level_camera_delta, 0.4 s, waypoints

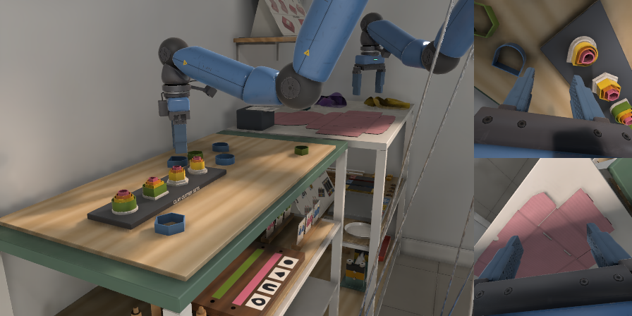R 458 183 1447, 0 100 0, -89 0 -45, 94. L -149 253 992, 0 100 -1, 23 -1 -97, 53. Base. Camera 335, -1 28 96, 100 2 0

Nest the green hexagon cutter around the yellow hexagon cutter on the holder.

R500500500 L519520611501558500500 B500500500
